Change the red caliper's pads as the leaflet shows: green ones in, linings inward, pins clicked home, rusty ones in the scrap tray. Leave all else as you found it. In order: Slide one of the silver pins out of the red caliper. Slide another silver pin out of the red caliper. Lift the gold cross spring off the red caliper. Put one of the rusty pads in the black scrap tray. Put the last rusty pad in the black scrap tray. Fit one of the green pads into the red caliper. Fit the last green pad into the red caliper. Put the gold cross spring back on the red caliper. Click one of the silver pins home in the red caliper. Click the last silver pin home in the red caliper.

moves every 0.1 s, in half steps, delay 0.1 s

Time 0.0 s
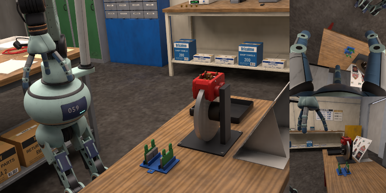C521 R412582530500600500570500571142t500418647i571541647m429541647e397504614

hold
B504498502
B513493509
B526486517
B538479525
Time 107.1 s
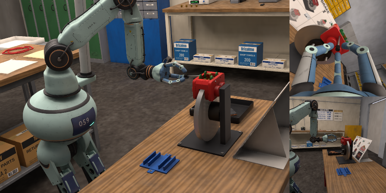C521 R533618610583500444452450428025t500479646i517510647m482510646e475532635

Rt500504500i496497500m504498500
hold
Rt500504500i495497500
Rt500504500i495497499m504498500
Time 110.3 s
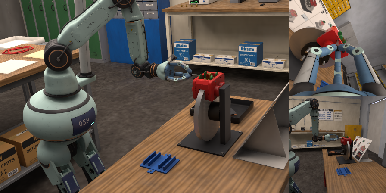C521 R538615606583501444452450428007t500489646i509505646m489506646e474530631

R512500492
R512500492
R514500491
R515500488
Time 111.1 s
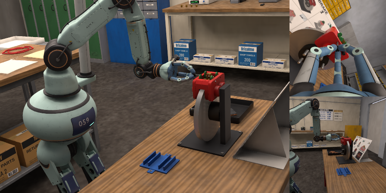C521 R542615604583501444452450428007t500489646i508505646m489506646e475530629

R517500488
R517500488
R517500488
R517500488
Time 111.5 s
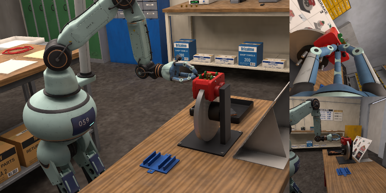C521 R543615603583501444452450428007t500489646i508505646m489506646e475530628

R517500488
R517500490
R517500488
R517498488
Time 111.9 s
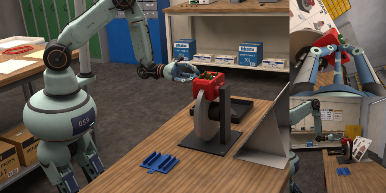C521 R546615601583500444452450428007t500489646i508505646m489506646e476531626

R517498488
R517500488
R517500488
R515498488
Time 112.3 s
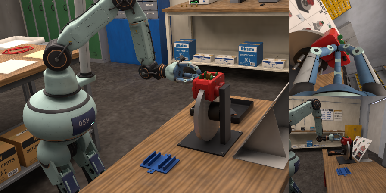C521 R547615600583501444452450428006t500489646i508505646m489506645e476531625

R514498491
hold
R514500491
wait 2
R507500495t500508496i489494493m511494494
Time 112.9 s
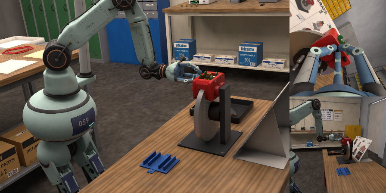C521 R548615600583501444452450428006t500489645i508505646m489506645e476531625

R502500499t500500501i499500500m501500500
R501500497t500498500i502501500m498501500
R500498500t500496500i503502500m497502500
R489498506t500494499i507504500m494503500
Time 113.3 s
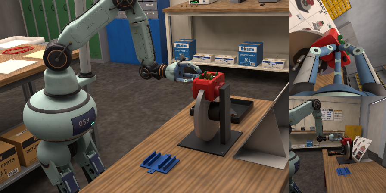C521 R547615600583500444452450428012t500486646i511506646m487508646e476531625

R476498515501500502500t500493500i508505500m494504500
R461488520505500509500t500495501i506503501m497502501
R451476518510502516500t500494501i507504501m495503501
R450464509514502522500t500487501i512507501m489506501
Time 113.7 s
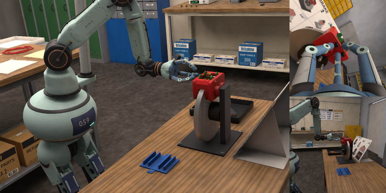C521 R539613604583508444455450426027t500479647i518510647m482511646e470524628

R456460501518500527500t500488500i510506500
R457458498521500529500
R456458497522502531500
R459458498519502529500
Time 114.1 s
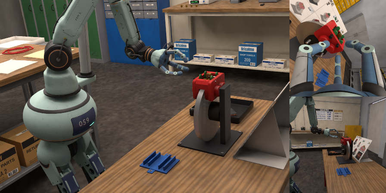C521 R529605604578533447465453419049t500467647i528516647m472516647e449505623

R463460498518500527500
R474470499516500520500
R483480500509500514500
R494492500505500507500
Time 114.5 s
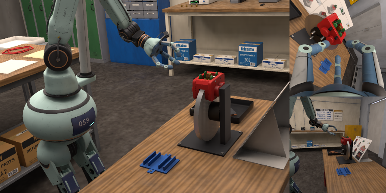C521 R523599604573548451472457414050t500467647i528516647m471517647e433497619

hold
R500500500
hold
hold
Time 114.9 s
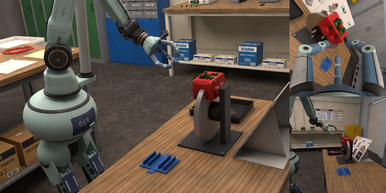C521 R522598604572551452472457414050t500467647i528516647m471517647e430496618

hold
hold
hold
hold
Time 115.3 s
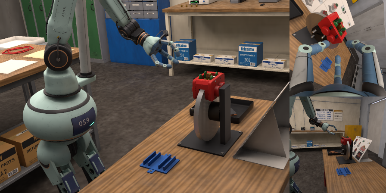C521 R522598604572550452472457414050t500467647i528516647m471517647e430496618

hold
hold
hold
hold
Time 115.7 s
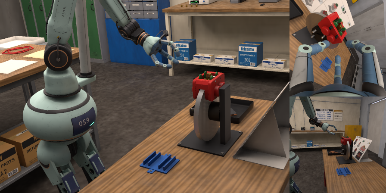C521 R522598604572550452472457414050t500467647i528516647m471517647e430496618

done
